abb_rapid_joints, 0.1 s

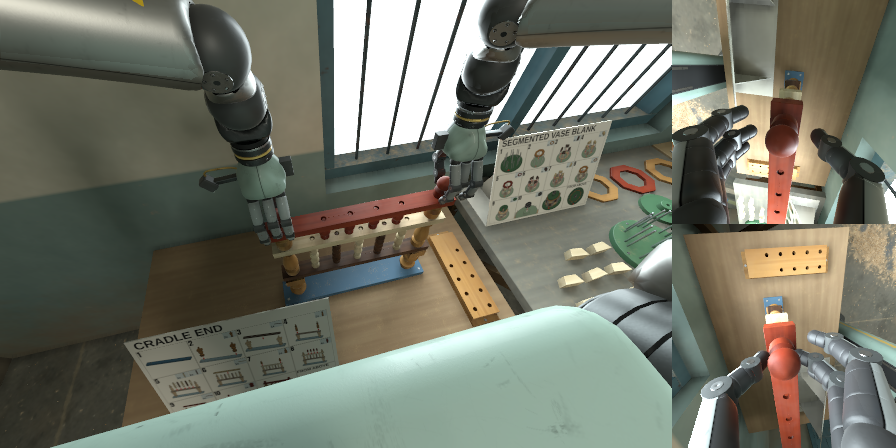R joints 138 52 -138 113 -77 27 -39, 449 -347 1132, -11 0 -99, -99 1 11, 25, tips 0 -25 147, 23 35 147, 0 18 148, -23 35 147. L joints 125 13 -117 107 -61 33 3, 451 24 1131, -11 -2 -99, 99 0 -11, 62, tips 0 40 145, 23 -48 147, 0 -39 146, -23 -49 146. Torso joints 832. Base. Head -14 55. Camera 124 -19 1548, 55 -14 -82, -24 -97 0
T_ROB_R: MoveAbsJ [138.2,52.1,-138.2,113.3,-77.1,27.1,-39.0], vmax, fine, tool0;
T_ROB_R: g_MoveTo 25.0;
T_ROB_R: Set_thumb [0.0,-24.9,146.7];
T_ROB_R: Set_index [23.0,35.1,147.2];
T_ROB_R: Set_middle [0.0,17.8,148.3];
T_ROB_R: Set_ring [-23.0,35.3,146.9];
T_ROB_L: MoveAbsJ [124.7,12.9,-116.6,107.0,-61.4,33.1,3.3], vmax, fine, tool0;
T_ROB_L: g_MoveTo 61.6;
T_ROB_L: Set_thumb [0.0,40.4,144.7];
T_ROB_L: Set_index [23.0,-47.9,146.5];
T_ROB_L: Set_middle [0.0,-38.9,146.2];
T_ROB_L: Set_ring [-23.0,-48.6,146.3];
Set_torso [832.3];
Set_base [0.0,0.0,0.0];
Set_head [-14.0,55.0];

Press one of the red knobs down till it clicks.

T_ROB_R: MoveAbsJ [138.0,52.2,-138.3,113.3,-76.8,26.8,-39.0], vmax, fine, tool0;
T_ROB_R: g_MoveTo 9.9;
T_ROB_R: Set_thumb [0.0,-22.5,146.2];
T_ROB_R: Set_index [23.0,35.5,147.2];
T_ROB_R: Set_middle [0.0,13.2,147.3];
T_ROB_R: Set_ring [-23.0,35.0,146.9];
T_ROB_L: MoveAbsJ [124.4,12.8,-116.7,108.9,-61.1,29.5,4.8], vmax, fine, tool0;
T_ROB_L: g_MoveTo 60.8;
T_ROB_L: Set_thumb [0.0,40.6,144.9];
T_ROB_L: Set_index [23.0,-46.2,146.5];
T_ROB_L: Set_middle [0.0,-38.4,146.4];
T_ROB_L: Set_ring [-23.0,-46.1,146.3];
